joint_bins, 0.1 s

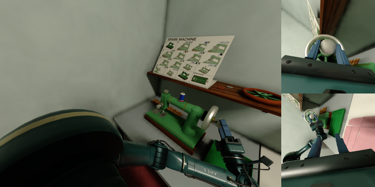R joints 45 69 -40 73 -38 78 -24, 503 -362 1031, 26 90 -35, 40 -44 -80, 39. L joints 45 -4 -68 62 -75 -99 -162, 583 62 1015, 70 58 42, 50 2 -86, 43. Torso joints 402. Base. Head 50 29. Camera 88 69 1357, 57 67 -48, 76 -65 0

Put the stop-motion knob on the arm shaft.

128 128 128 128 128 128 128 91 128 128 128 128 128 128 128 75 128 128 128 128 128 128
